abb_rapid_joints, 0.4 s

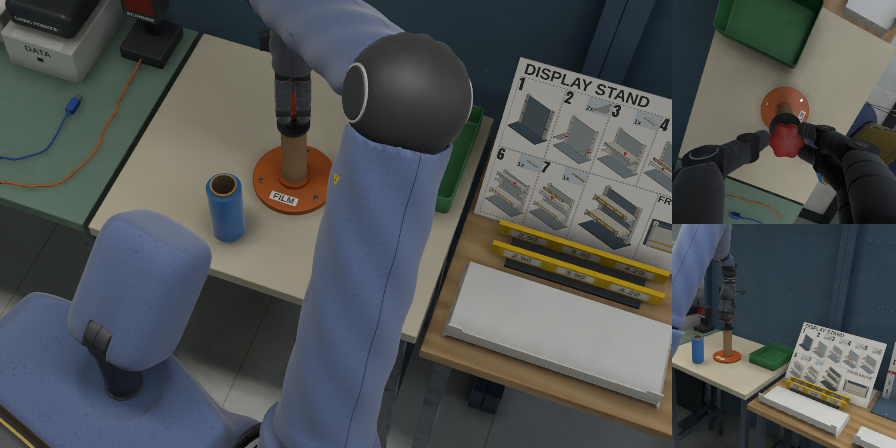R joints 153 -5 -128 102 -32 52 -14, 612 202 221, 0 -1 -100, -78 -62 0, 33, tips 0 -29 176, 15 26 177, -15 28 177. Torso joints 451. Camera -167 -453 1445, 44 31 -84, 62 -79 2
MoveAbsJ [152.5,-5.4,-127.8,102.2,-31.7,52.0,-14.5], vmax, fine, tool0;
g_MoveTo 33.0;
Set_thumb [0.0,-28.8,176.1];
Set_index [15.2,25.5,177.1];
Set_middle [-15.2,28.0,177.5];
Set_torso [451.3];

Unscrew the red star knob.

MoveAbsJ [157.6,-9.0,-134.3,103.2,-17.2,53.2,-58.0], vmax, fine, tool0;
g_MoveTo 18.0;
Set_thumb [0.0,-7.5,168.7];
Set_index [15.2,12.2,172.9];
Set_middle [-15.2,11.1,172.5];
